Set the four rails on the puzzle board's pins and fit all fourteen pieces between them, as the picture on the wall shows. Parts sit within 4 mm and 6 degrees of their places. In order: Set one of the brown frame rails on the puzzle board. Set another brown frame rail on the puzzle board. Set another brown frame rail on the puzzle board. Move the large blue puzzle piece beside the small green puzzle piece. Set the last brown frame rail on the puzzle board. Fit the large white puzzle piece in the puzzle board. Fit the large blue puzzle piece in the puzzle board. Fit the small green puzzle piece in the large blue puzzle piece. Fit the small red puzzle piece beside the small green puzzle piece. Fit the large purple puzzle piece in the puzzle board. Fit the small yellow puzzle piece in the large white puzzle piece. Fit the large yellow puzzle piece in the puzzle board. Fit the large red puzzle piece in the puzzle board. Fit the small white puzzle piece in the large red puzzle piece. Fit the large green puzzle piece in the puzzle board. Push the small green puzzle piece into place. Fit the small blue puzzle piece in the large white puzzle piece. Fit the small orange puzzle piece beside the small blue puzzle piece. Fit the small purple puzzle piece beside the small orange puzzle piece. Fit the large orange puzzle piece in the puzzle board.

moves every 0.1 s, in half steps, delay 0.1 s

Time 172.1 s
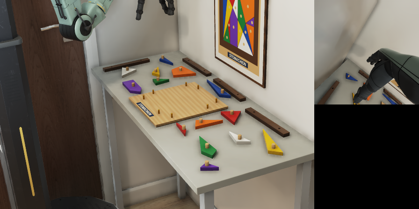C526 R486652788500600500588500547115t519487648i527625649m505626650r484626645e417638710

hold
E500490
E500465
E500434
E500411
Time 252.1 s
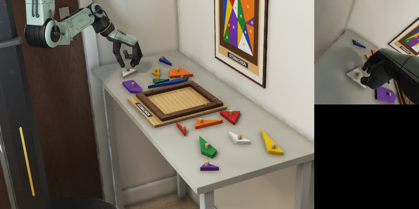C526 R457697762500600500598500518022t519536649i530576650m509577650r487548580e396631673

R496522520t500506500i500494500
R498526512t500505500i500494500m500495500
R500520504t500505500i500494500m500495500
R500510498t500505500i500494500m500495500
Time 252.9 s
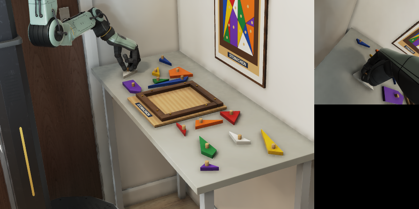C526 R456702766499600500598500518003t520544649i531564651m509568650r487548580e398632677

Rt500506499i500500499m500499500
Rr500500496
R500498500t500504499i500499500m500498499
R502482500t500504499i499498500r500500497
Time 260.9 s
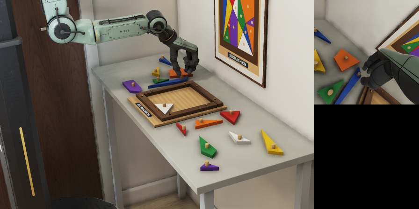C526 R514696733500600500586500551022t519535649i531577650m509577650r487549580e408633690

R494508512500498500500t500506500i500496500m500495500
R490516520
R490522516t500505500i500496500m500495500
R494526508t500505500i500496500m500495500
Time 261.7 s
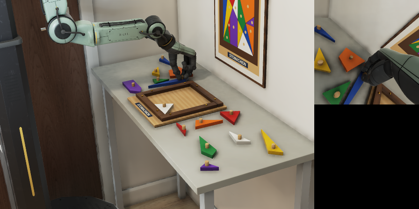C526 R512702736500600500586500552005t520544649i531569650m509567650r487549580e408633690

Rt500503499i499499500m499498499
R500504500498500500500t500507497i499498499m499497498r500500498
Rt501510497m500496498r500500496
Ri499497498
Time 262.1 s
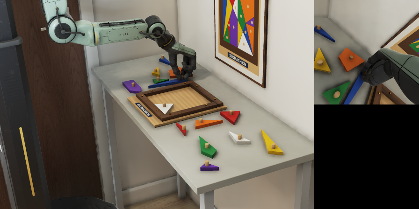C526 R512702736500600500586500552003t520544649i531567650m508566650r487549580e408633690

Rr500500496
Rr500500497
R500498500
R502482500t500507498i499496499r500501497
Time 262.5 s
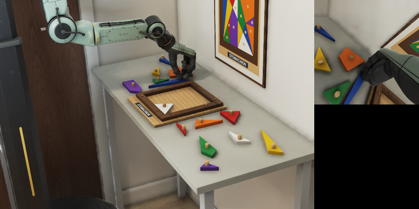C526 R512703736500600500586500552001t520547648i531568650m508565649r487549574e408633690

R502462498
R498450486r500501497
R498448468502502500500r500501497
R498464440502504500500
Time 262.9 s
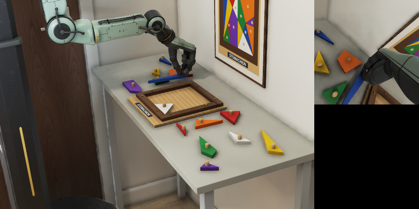C526 R512696735500600500586500552001t520547648i530568650m508565649r487550571e407633690

R496488416502504500500r500501497
R496502406502504502500
R498504410502504502500
R498502432500504500500
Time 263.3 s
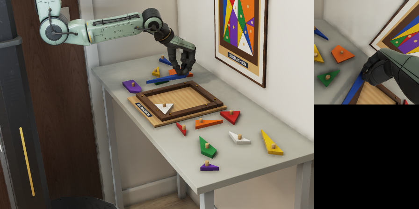C526 R511691718500600502587499549001t520547648i530568650m508565649r487551568e402633688

R498502458
R498502482
hold
hold
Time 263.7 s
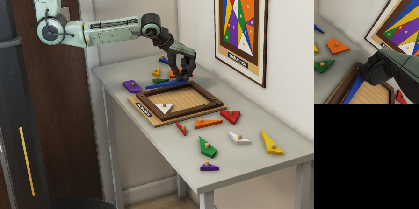C526 R511692708500600503588499548001t520547648i530568650m508565649r487551567e401633688

hold
R502502500500496502500
R504506502500492502500
R502516502
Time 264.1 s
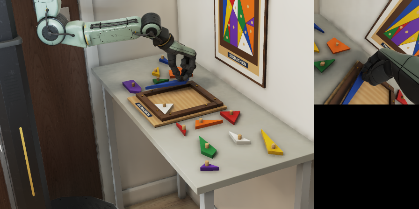C526 R511692708499600502587499549001t520547648i530568650m508565649r487551567e402633688

R500524500
R500524500
R500520500
R500516500
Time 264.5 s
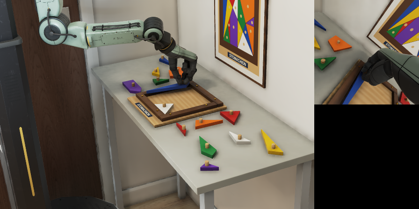C526 R512696708499600502586500551001t520547648i530568650m508565649r487551567e403633688

R500514500
R500508504
R500504506
hold
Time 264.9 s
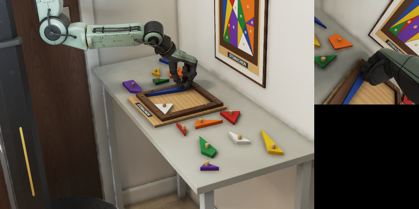C526 R512699708499600502586500551001t520547648i530568650m508565649r487551567e403633688

hold
hold
Rt500503499i500498499m500499500
R500498500t500501500i500501500m500499500
Rt500499500m500501500
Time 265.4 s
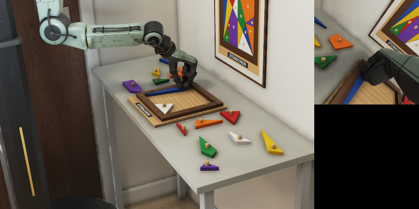C526 R512699709499600502586500551001t520546648i531568650m508565650r487551567e403633688

Rt500499500
Rt500499500i500501500m500502500
Rt500499500i500501500m500502500
Rt500495500i500505500m500506500r500500501
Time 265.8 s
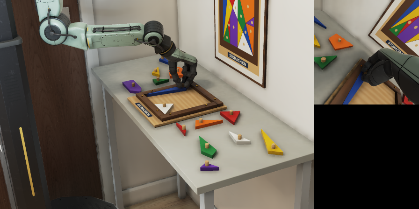C526 R512699709499600502586500551004t520545649i531570650m508567649r487551567e403633688

R500498500t500492500i500509500m500512500r500498506
R498482500t500492500i500507500m500509500r500497508
R498466502i500503500r500497508
R492468512500490500500r500499506
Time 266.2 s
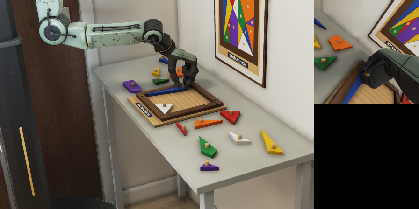C526 R511697709499600502586500551021t520537649i531578650m508577649r487548574e403633688

R480480526500478500500i500499500r500500504
R460494552498456498500r500501503
R444504578498436498500
R436512588500428500500
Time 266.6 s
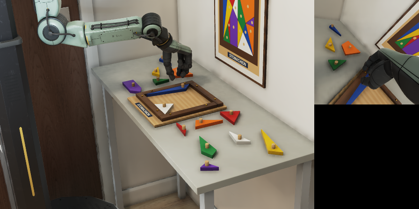C526 R505693717500600501571500571022t520536649i531577650m508577649r487548579e401633688

R436514586500428500500
R450514566500444500500
R468512542502466502500
R486508520502484502500
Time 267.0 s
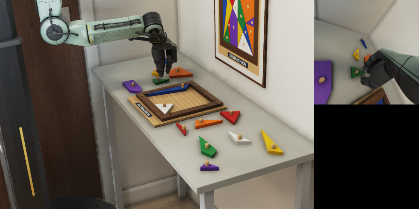C526 R493696733501600499532501595022t520536649i531577650m508577649r487549579e403633689

R498502506502494500500
R500500500
hold
R498502500t500501500i500498500m500499500
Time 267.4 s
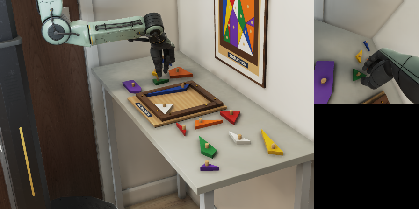C526 R492697735500600500527500596022t520536649i531577650m508577649r487549579e404633689

R488508504t500505500i500495500m500496500
R478514508500500502500i500495500
R482520506t500505500i500494500m500496500
R490526502t500504500i500494500m500496500
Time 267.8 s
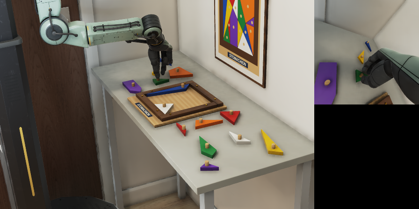C526 R489699736499600500527500596014t520540649i531572650m508574650r487549579e402633689

R496522500t500504500i500494500m500496500
R500512500t500504500i500494500m500496500
R500504500t500504500i500494500m500496500
Rt499500500i500498499m500496500
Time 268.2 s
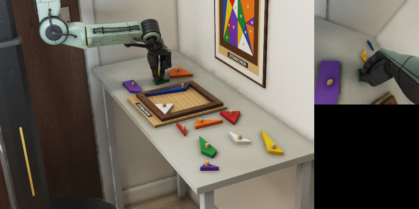C526 R488702736499600500527500596005t520544649i531566651m508569650r487549579e402633688

Rm500495500
Rt500503499i499497499m500500499
Rt501507498i499495499m500499499r500500499
Rt501510497i499494499m500498498r500500496
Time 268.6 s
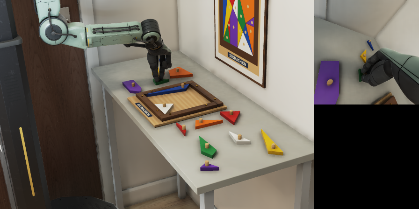C526 R488703736499600500527500596003t520543649i531565650m508567650r487549579e402633688

R500500500
R500484500r500500496
R500464498r500500497
R498450486t501507498m500496498r500500497
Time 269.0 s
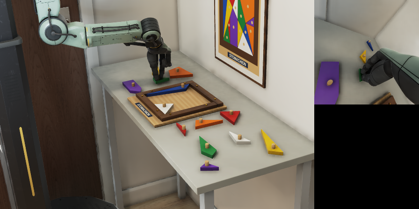C526 R488700736499600500527500596000t520546648i531562650m508568649r487549575e401633688

R496444470500498500500r500500497
R492462440500494500500r500501497
R488486410502492500500
R486498394502490502500r500501497
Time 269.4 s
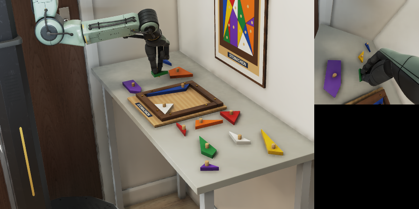C526 R486691726500600501524499597000t520546648i531562650m508567649r487549571e399633688

R486502388500490502500
R486504390500490502500
R486506394500490502500i499497499r500501498
R490504416498492500500
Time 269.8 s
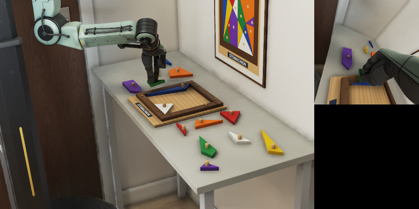C526 R483691702500600504517497598000t520546648i531562650m508567649r487550569e399633689

R494504446498494500500
R496504472
hold
R500500498498500502500
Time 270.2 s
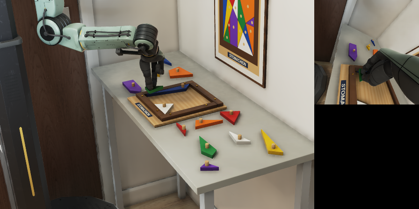C526 R482692691500600504514496599000t520546648i531562650m508567649r487551567e403633688

hold
hold
R500502500498498500500
R498508502
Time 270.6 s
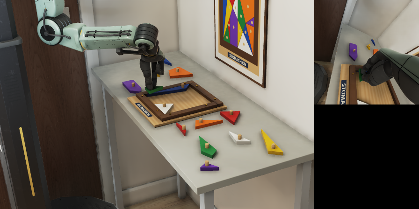C526 R482692691499600503514497599000t520546648i531562650m508567649r487551567e403633688

R498516502
R500522500
R500522498
R500520500
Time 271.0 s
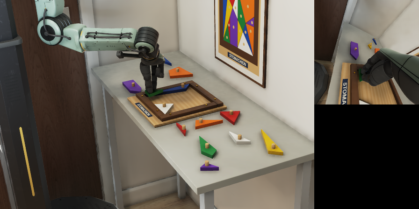C526 R482695691499600502513498599000t520546648i531562650m508567649r487551567e403633688

R500518500
R500516500
R498510500
R494504502
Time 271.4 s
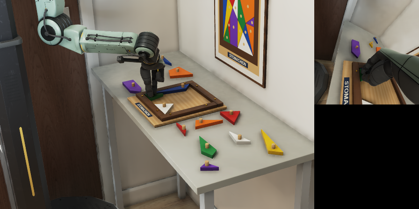C526 R482699691499600502513498599000t520546648i531562650m508567649r487551567e403633688

hold
Rt501505499i499498499m499497499r500501500
Rr500500502
hold
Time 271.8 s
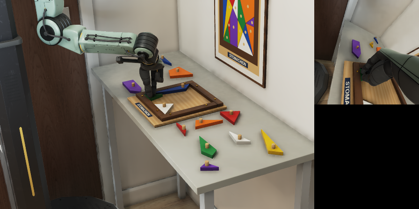C526 R481700692499600502513498599000t520546648i531562650m508567649r487551567e403633688

Rt501504499
Rt500502500i500499500m500499500r500500499
Rt500499500i501500500m501500500
Ri500501500m500501500
R500500500t500499500
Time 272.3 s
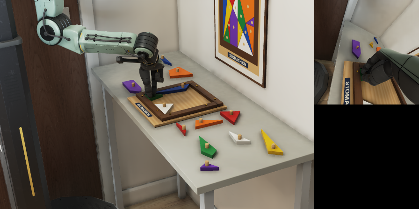C526 R481699692499600502513498599002t520545649i532563650m508568650r487551568e403633688

Rt500499500i499502500m500501500
Rt500497500i500502500m500502500
Rt500493500i500507500m500507500r500500502
R500498500t500489500i500516501m500511500r500498506
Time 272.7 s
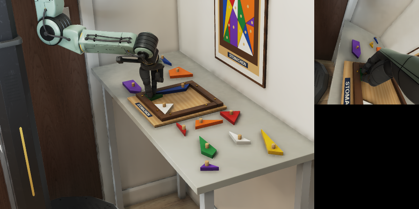C526 R481699692499600502513498599005t519543649i531565650m508570650r487551568e403633688

R500486500t500492500i500512500m500508500r500497508
R498468500i500506499m500503500r500498508
R502466490500506502500t501500500m500498500r500499506
R510478476500514502500t500501500i500499500r500500504
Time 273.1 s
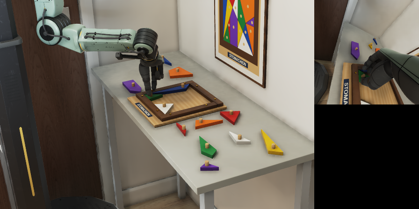C526 R481695691499600502514498599024t519534649i531577650m508579650r487548577e402633688

R522490450500532500500
R534496422498552500500
R540498402498566502500
R544500392498574500500
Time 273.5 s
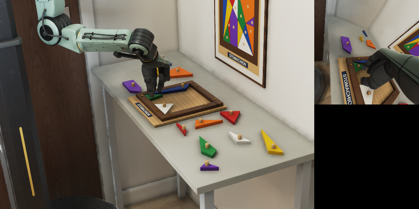C526 R487693678499600502543498590022t520535649i531577650m508577650r487548579e403633688

R546500388496576500500
R546500386496576500500
R548502386496578500500
R548506386496578500500
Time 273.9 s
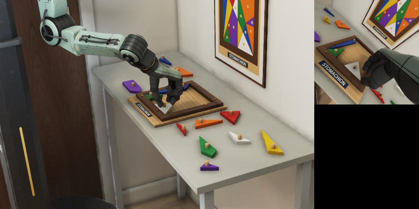C526 R497693653499600502586500552022t519535649i531577650m508576650r487548579e406633685

R544512392496574500500
R542514400496568498500
R532514424496552498500
R522512450496534500500
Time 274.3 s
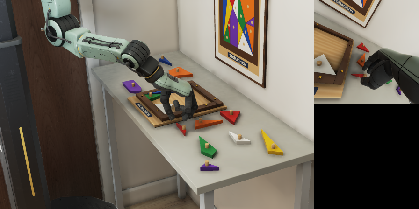C526 R507695631500600502600500501022t519535649i531577650m508576650r487548579e411632681

R510508476496518500500
hold
hold
hold
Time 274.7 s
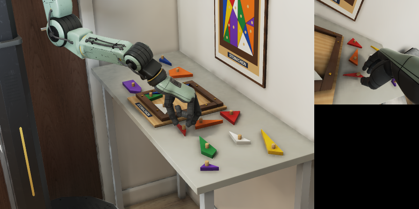C526 R509697626500600501599500489022t519535649i531577650m508576650r487548579e413632679

R504508512i500498500
R506518524498498500500t500504500i500495500m500496500
R504524520t500505500i500494500m500495500
R500524510t500505500i500494500
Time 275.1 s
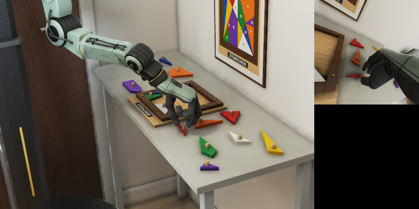C526 R510699629500600500599500490020t519536649i531575650m508576650r487548579e412632680

R500518504t500505500i500494500m500495500
R500512502t500504500i500494500m500495500
Rt500504500i500493500m500495500
Rt500504500i499494500m500495500
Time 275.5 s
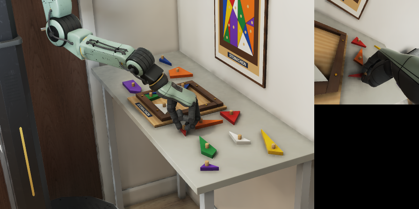C526 R510703630500600500600500490006t520542649i531567651m508569650r487548579e412632680

Rt500502499i499498499m500499499
Rt500506498i499498498m500498498r500500498
Rt501508497i499498498m500497497r500500496
Rt501506498m500497499
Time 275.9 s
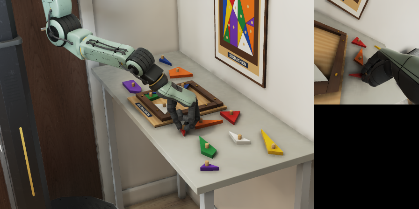C526 R510703630500600500600500490003t519544648i531564650m508568649r487548579e412632680

R500496500i499497499m500497499r500500496
R500480500r500500497
R500462502r500500497
R498450512500490500500r500501497
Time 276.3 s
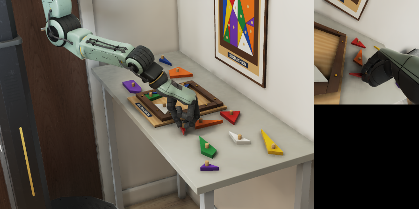C526 R510700630500600500600500490002t519545648i530564650m508567649r487548574e412632681

R492448528500478500500
R486464554500458500500t501506499m500497499r500501497
R482486580502438502500r500501497
R478498598504424502500
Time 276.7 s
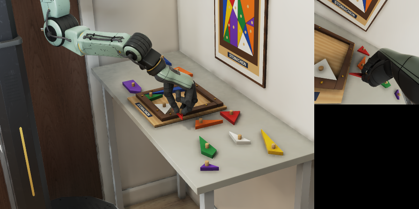C526 R507691639500600499599500514002t519545648i530564650m508567649r487549570e410632682

R476500606504418500500t501507498m500496498r500501498
R476500610504416500500
R476500610504416502500i500496499r499502499
R474500608504416502500
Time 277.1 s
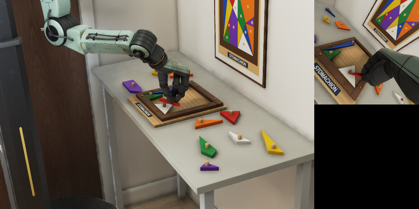C526 R502691662500600500572500569001t520545648i530564650m508567649r487551568e410632683

R474502608506416500500
R478504602506422500500
R480504590504430500500
R484504566504448500500
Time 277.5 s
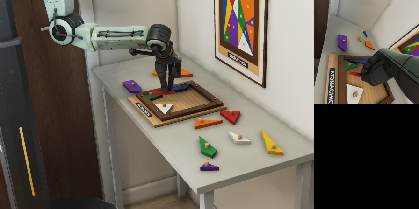C526 R496691685499600501520499598001t520545648i531563650m508567649r486552568e415632683

R492504540504468502500
R496502518504486502500
Rt500505499i499498500
Ri499499500m499497499r500499501
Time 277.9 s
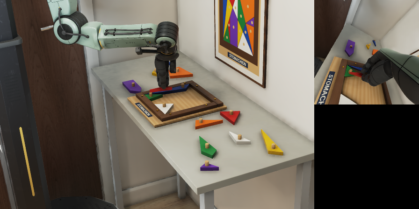C526 R494692693498600502499498600001t520545648i531563650m508567649r486552568e418631684

Rt500504499
R500500502500496500500r501499502
R502506500500480500500m500497499
R502512498500468500500
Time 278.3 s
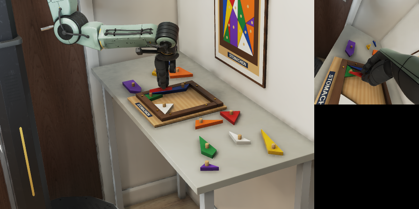C526 R494692693498600503496497600001t520545649i531564650m507567650r486551569e418631684

R502516500500476500500
R502516500t500506498i500498499
R500510500t500505498
hold
